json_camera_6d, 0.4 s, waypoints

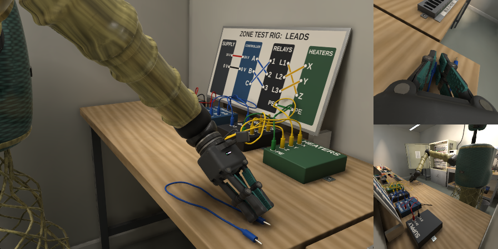R 140 165 638, 55 75 -35, -71 21 -67, 11. Base. Camera 1230, 0 -95 -30
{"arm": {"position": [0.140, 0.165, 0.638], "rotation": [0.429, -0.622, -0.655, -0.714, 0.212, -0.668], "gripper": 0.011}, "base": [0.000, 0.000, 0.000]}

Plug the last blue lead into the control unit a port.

{"arm": {"position": [0.141, 0.158, 0.635], "rotation": [0.428, -0.609, -0.668, -0.726, 0.208, -0.655], "gripper": 0.000}, "base": [0.000, 0.000, 0.000]}
